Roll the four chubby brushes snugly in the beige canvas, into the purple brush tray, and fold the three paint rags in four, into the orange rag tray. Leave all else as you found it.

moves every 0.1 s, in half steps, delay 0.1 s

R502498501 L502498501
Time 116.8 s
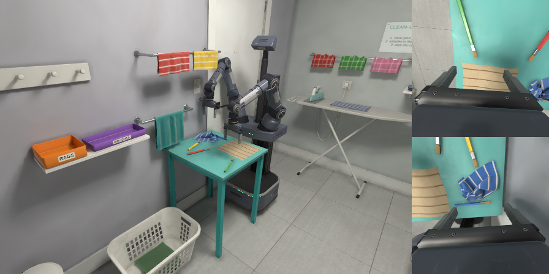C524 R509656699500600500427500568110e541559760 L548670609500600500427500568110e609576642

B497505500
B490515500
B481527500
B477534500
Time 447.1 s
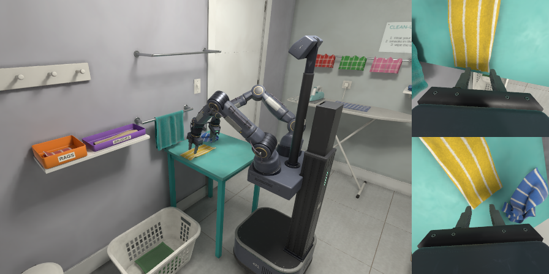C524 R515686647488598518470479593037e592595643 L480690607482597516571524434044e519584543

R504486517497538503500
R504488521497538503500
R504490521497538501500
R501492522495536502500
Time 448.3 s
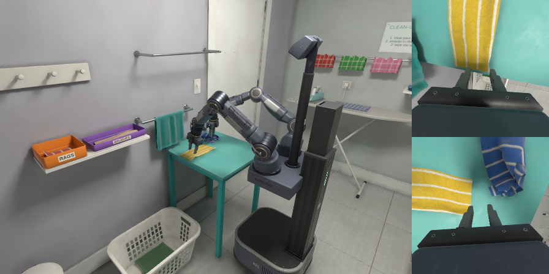C524 R515683662498599514554490583032e590598643 L480690607482597516571524434044e519584543

R499506522495536502497
R499508522497538503500
R502510520497538503500
R501512518495538502500
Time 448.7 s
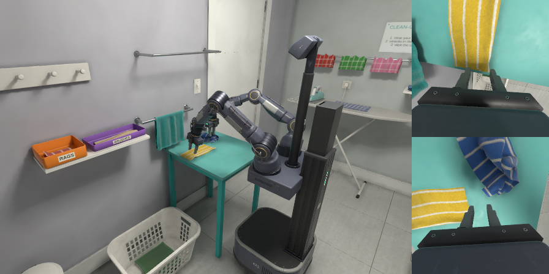C524 R514684667500599511573492568029e588602644 L480690607482597516571524434044e519584543

R501514518495538502500
R502516516497538503500
R501514513497536503497
R501514509497536503500e493526510
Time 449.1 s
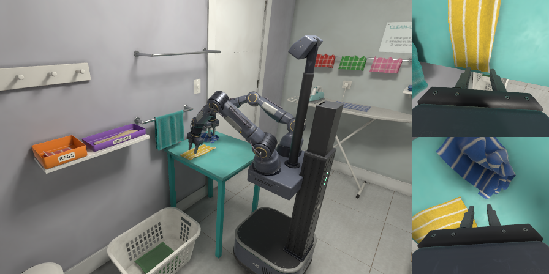C524 R514688670501600508589496545029e586606645 L480690607482597516571524434044e519584543

R501516507497536503495
R502516505495538502500
R502514505495538502500
R502514505497538503500
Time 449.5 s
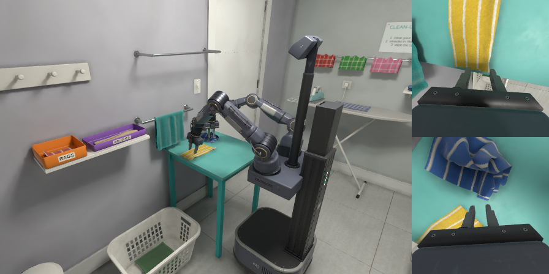C524 R514692672501600504599498515024e585611647 L480690607482597516571524434044e519584543

R502514501497538503500
R503512499495536502500
R500508500495534502500
R502504501497522501497
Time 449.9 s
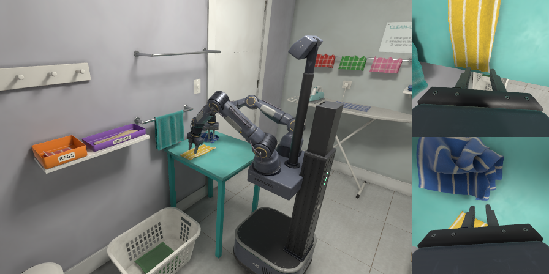C524 R514694672500600501600500491024e585612647 L480690607482597516571524434044e519584543

R503500499500508500497
R503498499500502500497
hold
hold
hold
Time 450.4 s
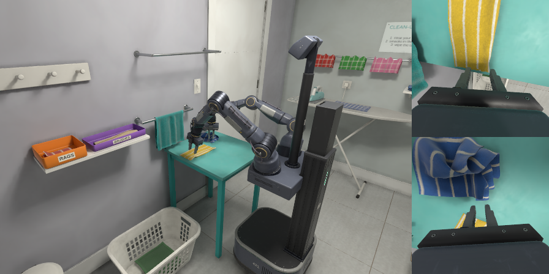C524 R514695672500600500599500484021e585613647 L480690607482597516571524434044e519584543

R504512502
R505524504502500501503
R504532506
R503530508
R505528509
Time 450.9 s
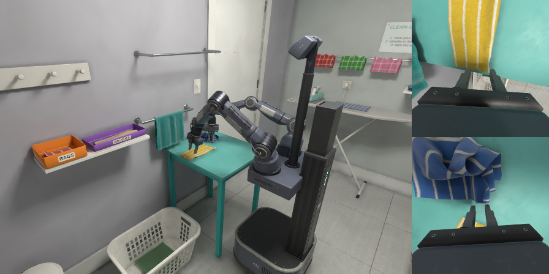C524 R514700673500600500599500484022e584616648 L480690607482597516571524434044e519584543

R505522509
R502514505
R501506503
R502504501
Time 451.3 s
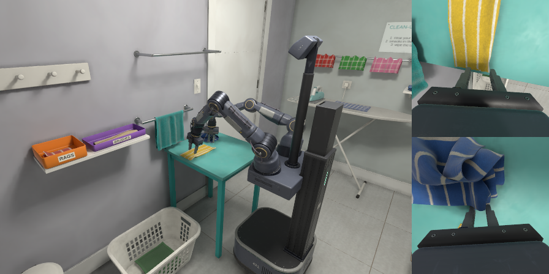C524 R514704675500600500599500484024e583619648 L480690607482597516571524434044e519584543

R503506499
hold
hold
R503506499500498500495
hold
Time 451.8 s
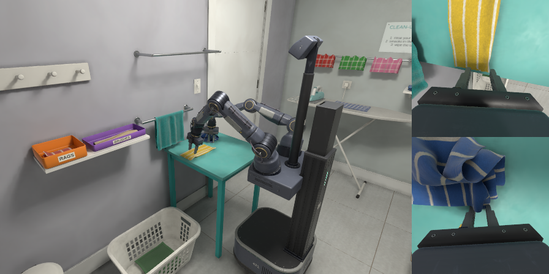C524 R514704675500600501599500484024e583619648 L480690607482597516571524434044e519584543

R503506499499500502500
hold
R503506499499500502496
hold
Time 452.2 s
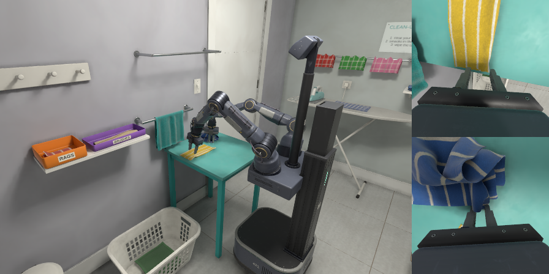C524 R514704675500600501599500484015e583619648 L480690607482597516571524434044e519584543

hold
hold
R503506499498500499495
hold
hold
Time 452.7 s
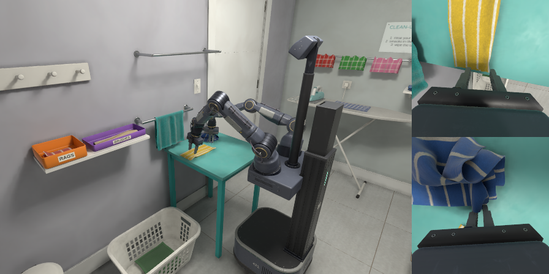C524 R514704675500600500599500484011e583620648 L480690607482597516571524434044e519584543

hold
R503506499499500502496
hold
R503506499500500500497
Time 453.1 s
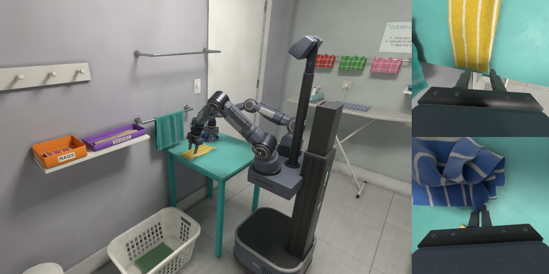C524 R514704675500600500599500484005e584619649 L480690607482597516571524434044e519584543

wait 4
R501506498499500502504
hold
hold
R503506497500498500500
hold
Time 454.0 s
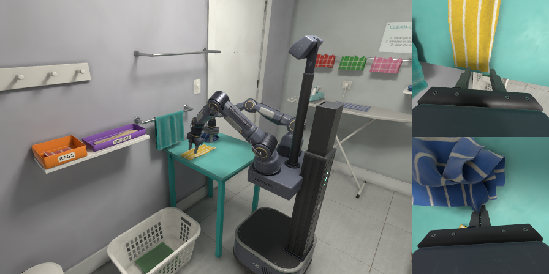C524 R514704675500600500599500484001e583619649 L480690607482597516571524434044e519584543

hold
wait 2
R503500497
R502492496
R502484496
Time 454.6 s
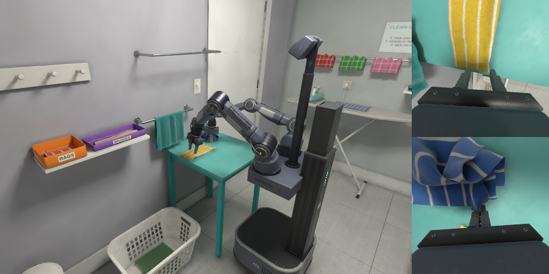C524 R514704675500600500599500485001e584619649 L480690607482597516571524434044e519584543

R502480496
R502478496
R502482496
R503488499
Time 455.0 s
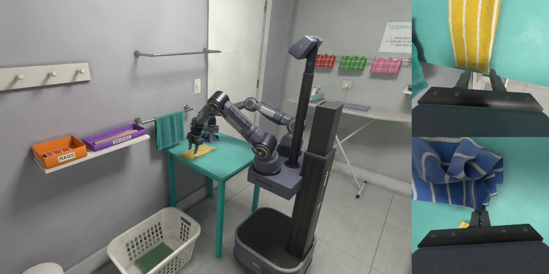C524 R514700674500600500599500485001e584616648 L480690607482597516571524434044e519584543

hold
hold
hold
R509484499 L509488493497500497497
R514470497 L518478488493500495495
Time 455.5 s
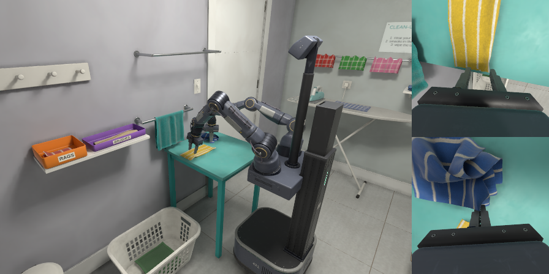C524 R514700674500600500599500485001e584616648 L480690607482597516571524434044e519584543

R519464497 L522474485493500495500
R520468498 L522476485494500493500
R523470497 L520476485494500493500
R526472496 L520476485494500493500
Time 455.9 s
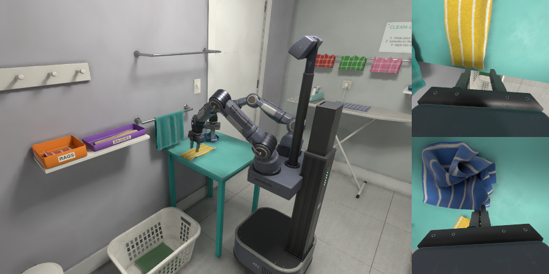C524 R518693674500600500599500485001e588607649 L484685604487598512572517433044e522581540

R529474497 L522474483492500492500
R532476496 L522476485492500492492
R534478497 L522474485494500493500
R535482495 L522474485494500493500
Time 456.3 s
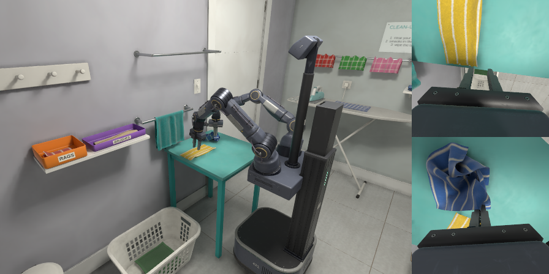C524 R524687673500600500599500485001e594599649 L488680601492599507573510432031e524578538

R535486493 L522476485494500493500
R535486493 L522476485494500493495
R535488493 L522476485492500492500
R535490495 L519476486492500492500
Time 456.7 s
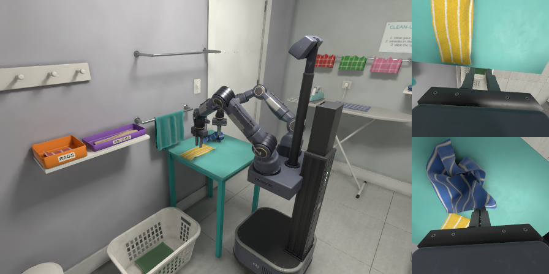C524 R531685672500600500599500485001e600592650 L492675598497600502573504432026e526576536

R521494496e517492507 L512486492
R510498498 L506494496
R503500499
hold
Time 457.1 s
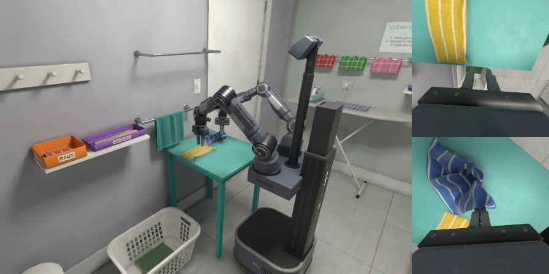C524 R534684672500600500599500485001e602591651 L494673596500600500573500432026e527576536

hold
hold
L501500498
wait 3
R520498500500492500500
R539498501500484500500
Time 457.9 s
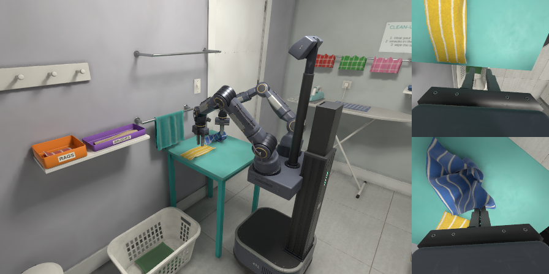C524 R534684672500600500599500485001e602591651 L494673596500600500573500432026e527576536

R548498501500482500500
R546500498500482500500
R545502496500480500500
R545504496500480500500
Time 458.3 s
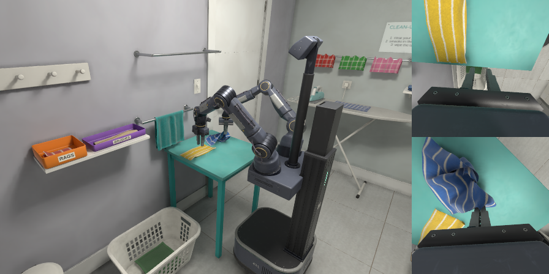C524 R543684672500600500600500497001e609587652 L494673596500600500573500432026e527576536

R544504495500480500500
R544506493500480500500
R545508491500482500500
R543510490500482500500
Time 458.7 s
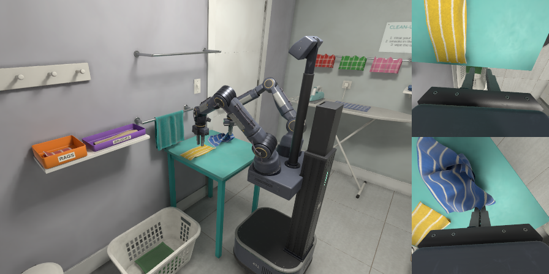C524 R553686670500600500599500514001e617582653 L494673596500600500573500432026e527576536

R542512490500480500500
R542512488500480500490
R533510490500486500500
R515502496500494500500
